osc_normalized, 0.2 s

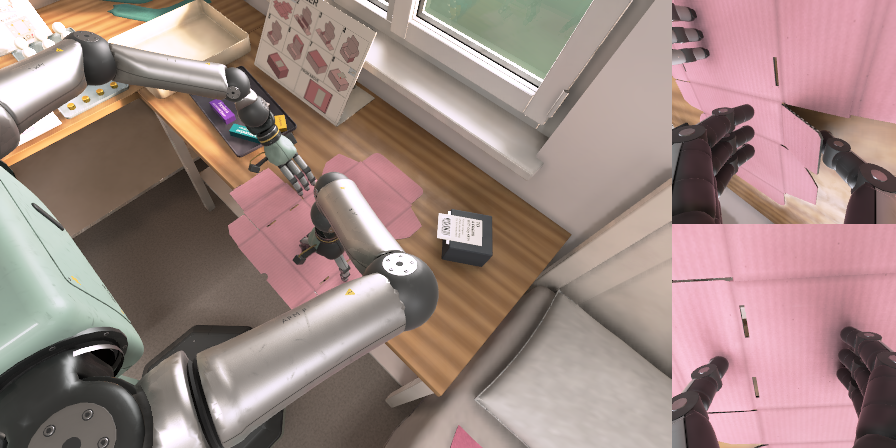R 503 -82 799, -1 1 -100, 0 100 1, 111, tips 0 -66 144, 23 63 147, 0 62 146, -23 63 146. L 603 138 827, 12 -53 -84, 16 84 -51, 61, tips 0 40 145, 23 -38 147, 0 -38 147, -23 -38 147. Base. Camera 227 -364 1696, 36 33 -87, 72 -69 3

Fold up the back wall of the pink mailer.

[0.004, 0.000, -0.002, 0.000, 0.000, 0.000, -0.72, 0.000, 0.008, 0.007, 0.000, 0.000, 0.000, 0.000, 0.000, 0.000, 0.000, 0.000, 0.000, 0.004, 0.000, -0.003, 0.000, 0.000, 0.000, 0.05, 0.000, -0.006, -0.001, 0.000, 0.000, 0.000, 0.000, 0.000, 0.000, 0.000, 0.000, 0.000, 0.000, 0.000, 0.000]
